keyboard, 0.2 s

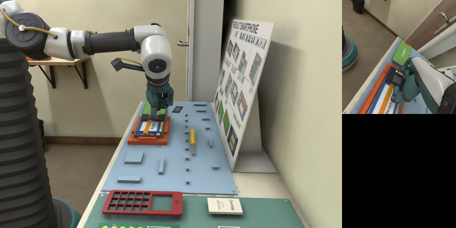R -50 289 781, -3 100 -2, 5 2 100, 30, tips 16 16 107, 16 78 108, 7 43 74, -10 40 66, -21 39 59. Base. Camera 1132, 0 34 94, 100 0 0

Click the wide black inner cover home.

> r4 s13 k4
